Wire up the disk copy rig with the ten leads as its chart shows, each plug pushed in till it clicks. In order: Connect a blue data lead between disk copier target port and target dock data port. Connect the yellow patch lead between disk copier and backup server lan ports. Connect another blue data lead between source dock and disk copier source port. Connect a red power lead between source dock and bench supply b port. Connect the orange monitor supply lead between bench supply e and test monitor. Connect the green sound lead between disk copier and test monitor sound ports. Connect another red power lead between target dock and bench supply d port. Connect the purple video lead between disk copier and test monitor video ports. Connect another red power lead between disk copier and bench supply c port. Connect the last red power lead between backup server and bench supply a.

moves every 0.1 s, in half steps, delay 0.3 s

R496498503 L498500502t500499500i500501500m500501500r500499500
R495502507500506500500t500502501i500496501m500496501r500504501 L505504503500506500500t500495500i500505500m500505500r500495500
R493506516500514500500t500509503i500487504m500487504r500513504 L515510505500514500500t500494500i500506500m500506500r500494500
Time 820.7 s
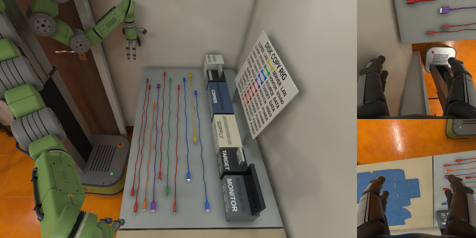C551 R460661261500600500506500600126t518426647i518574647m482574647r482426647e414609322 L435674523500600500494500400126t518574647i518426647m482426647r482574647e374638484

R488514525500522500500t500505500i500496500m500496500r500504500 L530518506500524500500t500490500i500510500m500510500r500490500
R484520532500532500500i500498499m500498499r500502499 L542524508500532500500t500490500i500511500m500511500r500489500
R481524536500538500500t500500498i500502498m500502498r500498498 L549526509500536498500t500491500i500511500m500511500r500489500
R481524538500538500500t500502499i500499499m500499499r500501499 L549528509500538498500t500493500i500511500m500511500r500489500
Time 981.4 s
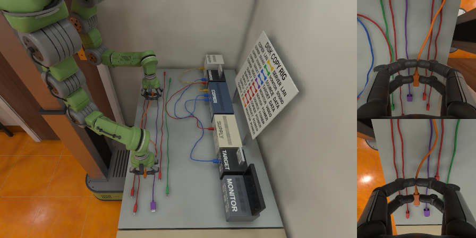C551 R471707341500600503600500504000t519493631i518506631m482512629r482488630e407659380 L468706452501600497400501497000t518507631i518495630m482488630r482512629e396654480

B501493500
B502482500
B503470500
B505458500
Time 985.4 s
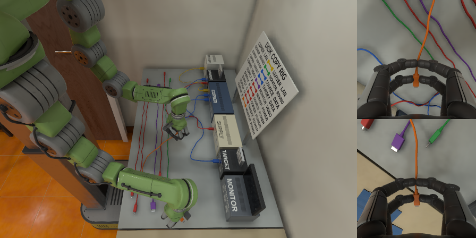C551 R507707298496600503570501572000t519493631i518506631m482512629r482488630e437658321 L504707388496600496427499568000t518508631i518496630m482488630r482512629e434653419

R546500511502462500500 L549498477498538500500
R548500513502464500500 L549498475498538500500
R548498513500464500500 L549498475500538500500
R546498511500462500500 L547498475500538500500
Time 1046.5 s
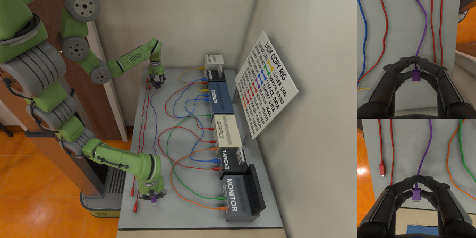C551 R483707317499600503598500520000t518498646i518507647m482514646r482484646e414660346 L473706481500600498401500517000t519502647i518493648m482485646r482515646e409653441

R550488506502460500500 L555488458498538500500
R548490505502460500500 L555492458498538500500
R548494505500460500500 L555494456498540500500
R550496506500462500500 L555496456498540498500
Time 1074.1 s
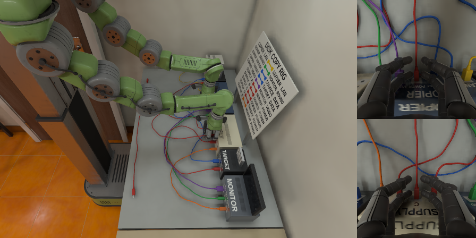C551 R545708392490599500493500600017t518483647i518516647m482517647r482482647e476635377 L542708446493600500502500600017t518517646i518484646m482484646r482517646e470635456

R448476450500530500500t500497500i500503500m500503500r500499500 L447474540500472500500t500504500i500496500r500504500
R436486438500536500500t500496500i500504500m500504500r500498500 L434486552500464500500t500504500i500496500m500500499r500504500
R436492434500538500500 L432492556500460500500t500504500m500499500
R438498436498540500500t500496500i500505500m500504500r500496500 L434496554500460500500t500504500i500496500m500497500r500504500
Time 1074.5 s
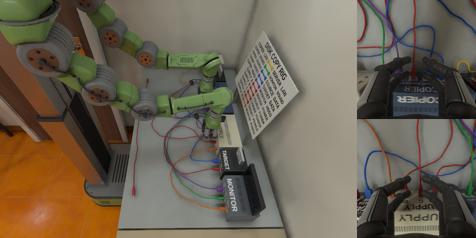C551 R541702388490600501501499600021t518481647i518519647m482519647r482479647e471639375 L538702449494600499494500600021t518519646i518481646m482478647r482519646e466637458

R438500438498540500500i500503500 L438498552500460500500t500503500i500496500m500497500
R440500442498540500500t500497500i500503500m500503500 L438500548502460502500i500497500r500503500
R442500444498540500500 L438500546502460502500
R442502448498540500500t500499500 L439502542502460500500
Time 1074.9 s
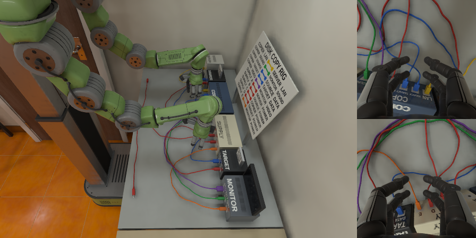C551 R526701374493600503532499595031t518476647i518523647m482523647r482476647e454650367 L523700462496600497463501593031t518524646i518477647m482476647r482523646e448646464

R442502450498540502500 L441502540502462500500
R442502450498540502500 L441502540500462502500
R444502450498538500500 L443502542500460502500
R444504452498538500500 L443502540502460500500
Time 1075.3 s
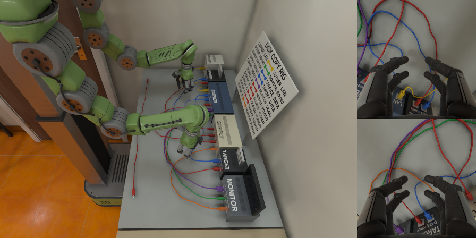C551 R514701363495600504558499582034t518475647i518525647m482525647r482475647e442655364 L510701471497600497438501578034t518525646i518475647m482475647r482525646e436650466

R444502452498538500500 L443502540502462500500
R444502450498540500500 L441502540502462500500
R444502450498540500500 L441502540502460500500
R444502452498538500500 L441502538502460500500
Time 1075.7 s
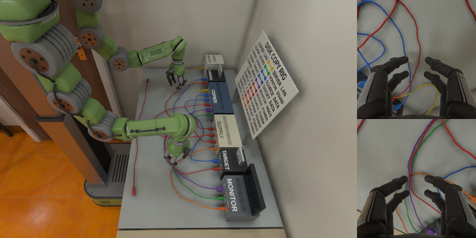C551 R504701354496600505576500565034t518475647i518525647m482525647r482475647e434657363 L500701478498600496420501560034t518525646i518475647m482475647r482525646e428652466

R444502452498538500500 L443502540500462502500
R446504450498538500500 L445504540500462502500
R450506450498538500500 L449506542502460500500
R464510447498538500500 L461510545502462500500
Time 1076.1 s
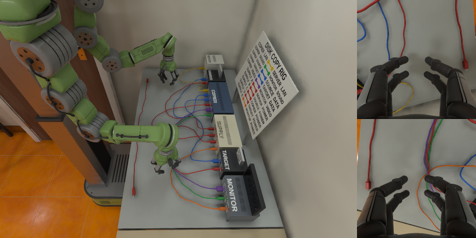C551 R491702342499600505593499537034t518475647i518525647m482525647r482475647e421659363 L486701488500600496405501532034t518525646i518475647m482475647r482525646e415654465

R478514447498536502500 L474512549502466500500
R491512456498528502500 L489514542502472502500
R499510470498518500500 L497510530502482502500
R501506484498508500500 L500504514502492500500
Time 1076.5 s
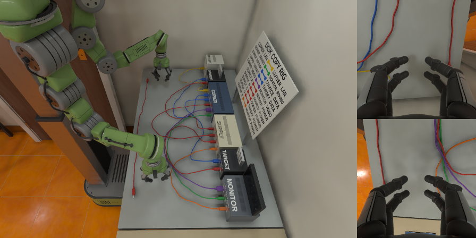C551 R483704331500600505599499511034t518475647i518525647m482525647r482475647e417659364 L478703497501600496400501505034t518525646i518475647m482475647r482525646e411654463

L498502504
L496500500500500500500
hold
hold
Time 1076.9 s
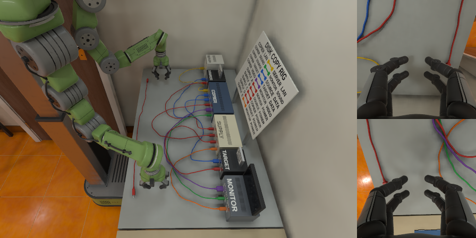C551 R483705327500600504600500502034t518475647i518525647m482525647r482475647e419659363 L478705501501600497400500496034t518525646i518475647m482475647r482525646e413655464

B499500500
B490500500
B474500500
B459500499
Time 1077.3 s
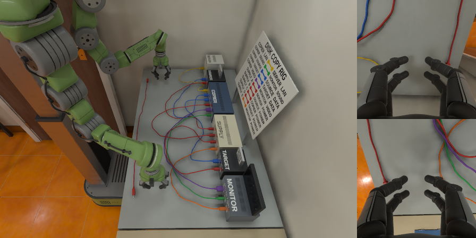C551 R483705327500600504600500502034t518475647i518525647m482525647r482475647e418659364 L478705501500600497400500496034t518525646i518475647m482475647r482525646e413655464

B452500499
B453500499
B461500500
B477499500
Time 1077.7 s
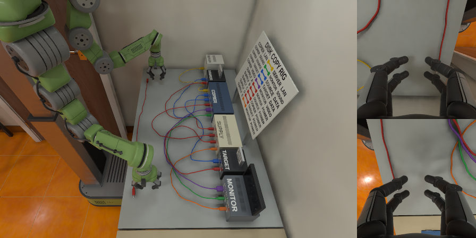C551 R472706327500600504600500502034t518475647i518525647m482525647r482475647e409659364 L467705501500600497400500497034t518525646i518475647m482475647r482525646e403655463

hold
L520506501
hold
hold
